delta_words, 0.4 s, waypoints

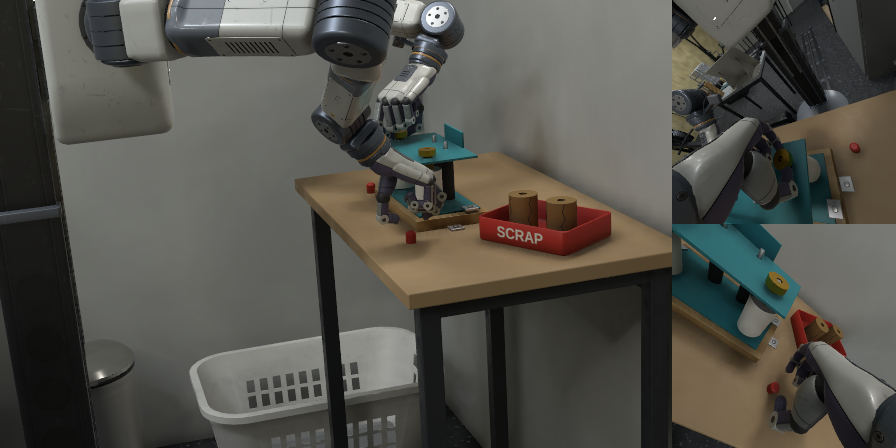R 83 509 1715, 0 100 0, 98 0 22, 22, tips 16 21 106, 17 73 108, 7 43 74, -10 40 66, -22 39 59. L 84 425 1973, 1 100 -1, 80 0 60, 12, tips 17 -27 106, 18 -65 107, 6 -45 63, -10 -42 56, -22 -42 51. Base. Camera 540, -2 28 96, 100 8 0

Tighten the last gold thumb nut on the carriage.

R left 1t500500500m500500500r500500499l500500499 L left 2 tipaway 1 cw 45 close 12t501492496i502509496m500500500r500500500l500500500 B500500500
